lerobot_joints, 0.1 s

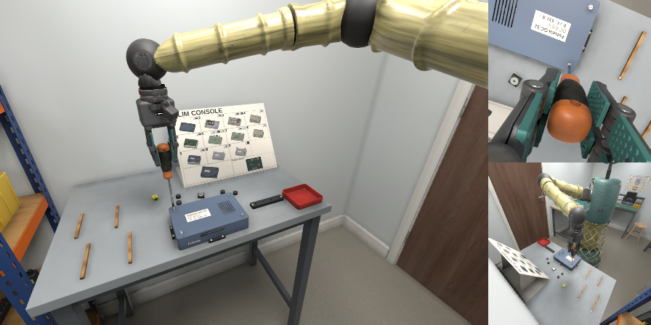R joints 109 36 65 87 107 79 -112, 840 -179 223, -1 0 -100, 36 93 -1, 31. Torso joints 665. Base. Camera 329 110 472, 57 -70 -44, -77 -63 1
{"j1.pos": 109.2, "j2.pos": 35.5, "j3.pos": 65.4, "j4.pos": 87.4, "j5.pos": 106.6, "j6.pos": 78.6, "j7.pos": -112.0, "grip.pos": 28, "t1.pos": 664.8, "forward.pos": 0.0, "left.pos": 0.0, "turn_left.pos": 0.0}

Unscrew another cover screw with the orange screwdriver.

{"j1.pos": 110.7, "j2.pos": 35.2, "j3.pos": 63.2, "j4.pos": 87.5, "j5.pos": 108.3, "j6.pos": 77.3, "j7.pos": -86.6, "grip.pos": 19, "t1.pos": 664.9, "forward.pos": 0.0, "left.pos": 0.0, "turn_left.pos": 0.0}
